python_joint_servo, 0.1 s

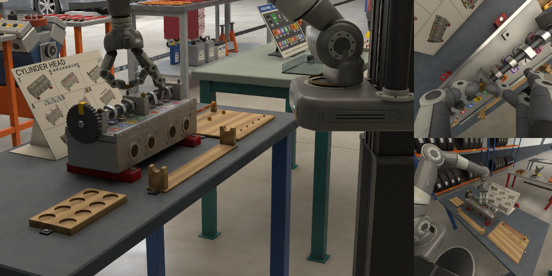R joints -7 42 -40 86 5 76 102, 624 -215 214, -5 -2 -100, -95 -32 5, 8, tips 0 -18 157, 30 95 176, 0 13 160, -30 95 176. Torso joints 807. Base. Camera 327 1646 614, 3 -96 -29, -100 -3 -1
arm.servo_j([-0.118, 0.737, -0.702, 1.493, 0.087, 1.329, 1.772])
arm.gripper.move(0.008)
arm.move_thumb(0.000, -0.018, 0.157)
arm.move_index(0.030, 0.095, 0.176)
arm.move_middle(0.000, 0.013, 0.160)
arm.move_ring(-0.030, 0.095, 0.176)
torso.move(0.807)
base.move(0.000, 0.000, 0.000)

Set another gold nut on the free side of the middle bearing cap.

arm.servo_j([-0.116, 0.747, -0.698, 1.502, 0.102, 1.308, 1.775])
arm.gripper.move(0.000)
arm.move_thumb(0.000, -0.014, 0.155)
arm.move_index(0.030, 0.095, 0.177)
arm.move_middle(0.000, 0.006, 0.156)
